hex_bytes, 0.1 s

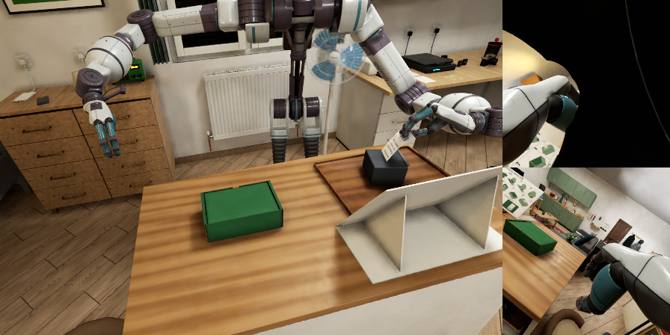R -481 457 792, 14 94 -31, 37 -34 -86, 50, tips 22 23 153, 30 93 155, 6 93 155. L 490 462 814, -78 62 6, 62 79 -4, 0, tips 22 -50 152, 30 -65 154, 6 -67 154. Base. Camera 640, -3 57 82, 100 5 0

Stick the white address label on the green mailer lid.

8008008008008008009458008008008008008008008008008007897DD800800800FFF8007F27FC7FA80C801800800800800800800
